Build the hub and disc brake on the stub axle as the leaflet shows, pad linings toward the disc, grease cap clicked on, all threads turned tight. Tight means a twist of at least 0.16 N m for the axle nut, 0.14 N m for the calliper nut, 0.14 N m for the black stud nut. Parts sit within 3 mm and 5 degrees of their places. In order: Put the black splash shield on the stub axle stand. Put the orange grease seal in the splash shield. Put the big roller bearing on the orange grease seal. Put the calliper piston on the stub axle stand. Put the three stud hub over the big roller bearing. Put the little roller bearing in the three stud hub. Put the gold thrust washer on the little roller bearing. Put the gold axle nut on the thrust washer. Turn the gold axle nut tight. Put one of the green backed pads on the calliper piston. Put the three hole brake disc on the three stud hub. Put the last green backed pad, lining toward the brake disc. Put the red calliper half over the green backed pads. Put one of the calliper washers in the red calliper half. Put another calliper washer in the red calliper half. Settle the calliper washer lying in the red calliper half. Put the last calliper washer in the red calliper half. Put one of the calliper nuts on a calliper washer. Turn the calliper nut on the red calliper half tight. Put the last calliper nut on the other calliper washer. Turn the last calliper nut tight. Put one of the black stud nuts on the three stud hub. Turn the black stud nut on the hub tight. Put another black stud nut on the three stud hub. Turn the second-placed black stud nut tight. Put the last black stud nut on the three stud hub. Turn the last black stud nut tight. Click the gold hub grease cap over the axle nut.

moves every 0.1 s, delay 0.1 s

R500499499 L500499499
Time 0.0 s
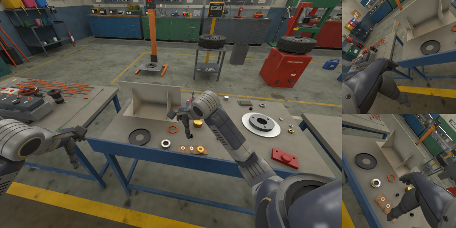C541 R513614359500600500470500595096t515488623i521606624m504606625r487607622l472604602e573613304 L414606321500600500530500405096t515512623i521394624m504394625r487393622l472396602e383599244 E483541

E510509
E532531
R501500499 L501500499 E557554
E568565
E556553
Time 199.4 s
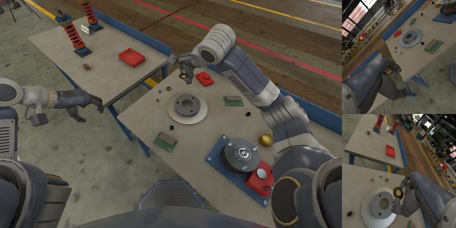C557 R512596357499600505466495594017t517524606i517569608m506545564r490542558l478541552e584587305 L421610320500600501429500430052t515487624i524420625m506420625r490460566l479461559e389604243 E500557

B492503477
B489505464
B485507453
B482508444
B479509437
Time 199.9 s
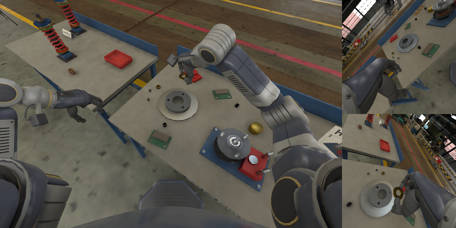C557 R512596356499600504466495594017t517524606i517569608m506545564r490542558l478541552e583587307 L421610319500600501429500430052t515487624i524420625m506420625r490460566l479461559e389604241 E500557

B478510430
B476511426
B476511423
B476511423
B476511425
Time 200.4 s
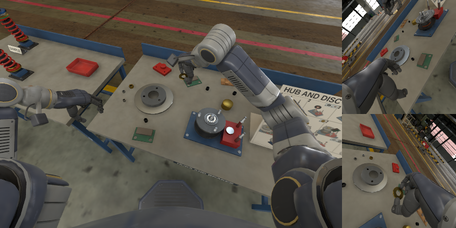C557 R512596357499600505466495594017t517524606i517569608m506545564r490542558l478541552e582587309 L421610320500600501429500430052t515487624i524420625m506420625r490460566l479461559e389604241 E500557

B477511430
B479509436
B482508444
B485507453
B489505463
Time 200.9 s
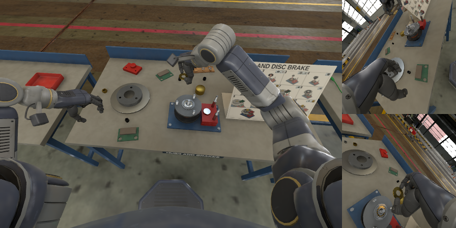C557 R512596357499600505466495594017t517524606i517569608m506545564r490542558l478541552e583587308 L421610320500600501429500430052t515487624i524420625m506420625r490460566l479461559e389604242 E500557

B492503475
B496501487
hold
hold
hold
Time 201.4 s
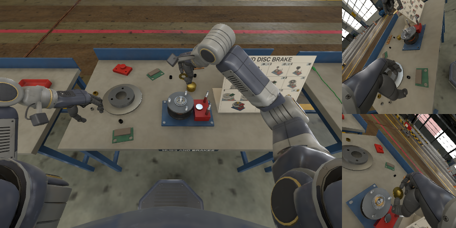C557 R512596357499600505466495594017t517524606i517569608m506545564r490542558l478541552e584587305 L421610320500600500429500430052t515487624i524420625m506420625r490460566l479461559e389604243 E500557

hold
hold
R501508498
R501519498
R500532499501500501500
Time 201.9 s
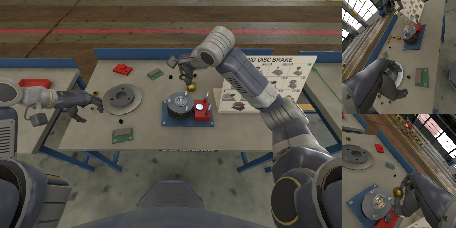C557 R512599357499600504466495594017t517524606i517569608m506545564r490542558l478541552e584588304 L421610320500600501429500430052t515487624i524420625m506420625r490460566l479461559e389604243 E500557

R500543499
R500548497501499501500e504528477
R500546497501499501500e504525477
R500536498e502519482
R500524498
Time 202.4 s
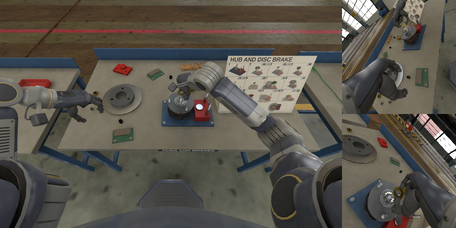C557 R511622356497600506466494594017t517524606i517569608m506545564r490542558l478541552e586601294 L421610320500600501429500430052t515487624i524420625m506420625r490460566l479461559e389604243 E500557

R501511499
R501503499500500501500
hold
hold
R501499499500500499500
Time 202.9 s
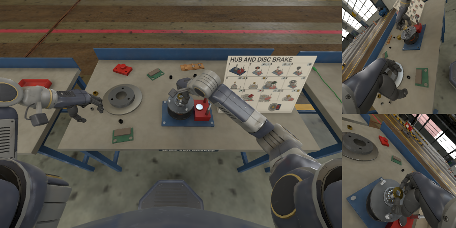C557 R511627356496600506465493594017t517524606i517569608m506545564r490542558l478541552e586605290 L421610320500600501429500430052t515487624i524420625m506420625r490460566l479461559e389604243 E500557

R501500499
R501503499
R500507499
R501509499
R501510499
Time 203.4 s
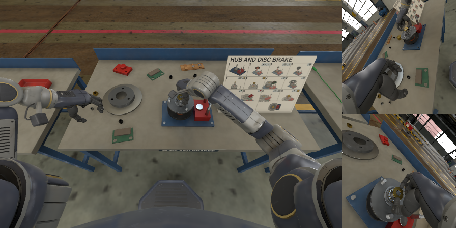C557 R511629356497600506465494594017t517524606i517569608m506545564r490542558l478541552e586605290 L421610320500600501429500430052t515487624i524420625m506420625r490460566l479461559e389604243 E500557

R500511499
R500510499
R501506499
hold
hold
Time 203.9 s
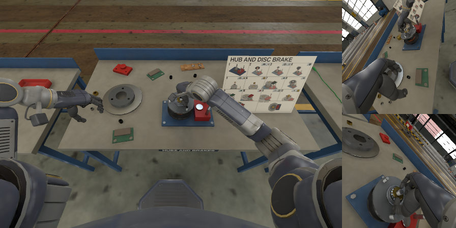C557 R511633356498600506466494594017t518524606i517569608m506545564r490542558l478541552e586607288 L421610320500600501429500430052t515487624i524420625m506420625r490460566l479461559e389604243 E500557

hold
Rt499501499i501496498
R501501498t499500500i500499500
R501500498t500499500i500501500
R501498498t500497500i500502500
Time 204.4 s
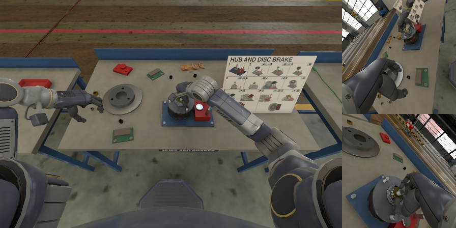C557 R511633356498600505465494594017t517524606i517569608m506545564r490542558l478541552e585607288 L421610320500600501429500430052t515487624i524420625m506420625r490460566l479461559e389604243 E500557

R501493498t500496501i500504500
R501486499t499494501i499505500
R501481499t499494500i499506500m500499504r500500502l500499502e502490510
R500480499m500499507l501498505e502488511
R500487499i500502499m500499507r500499506
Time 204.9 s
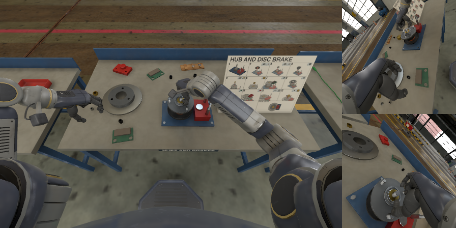C557 R511627356497600506465494594027t517518607i516576608m506544567r490542559l478541554e586605291 L421610320500600501429500430052t515487624i524420625m506420625r490460566l479461559e389604243 E500557

R501495499m500500505l500500503
Rm500500503r500499505l500500502
Rr500500502l500500502
Rm500500501r500500502
Lt500503500i499496501m500504499
Lt500510501i497488502m499517489
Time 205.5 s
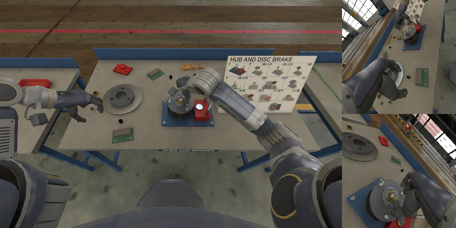C557 R511625356497600506465494594028t517517607i516577607m506543574r490541565l479540559e586603292 L421610320500600501429500430052t515487624i524420625m506420625r490460566l479461559e389604243 E500557

Lt499519500i494480500m499531471
Lt500521499i494481498m500530458
Lt500515498i494488497m501515466
Lm501505480
Lm501501492
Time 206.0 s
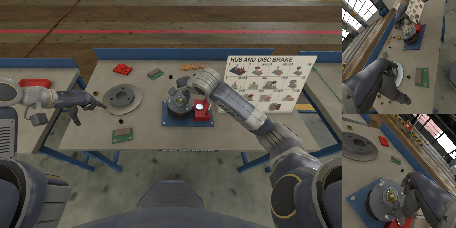C557 R511625356497600506465494594028t517517607i516577607m506543574r490541566l479540559e586603292 L421610320500600501429500430069t515510624i517396624m506455583r490460566l479461559e389604243 E500557

Lm500501496
R502499498 L500500500t500497501i500504501
R508498495500499500500 L496504507500497500500t500489501i500511501
R518496489500498499500 L491509516500493500500t500489501i500512501
R531493482499495499500 L485516527500487500500t500488500i500513500
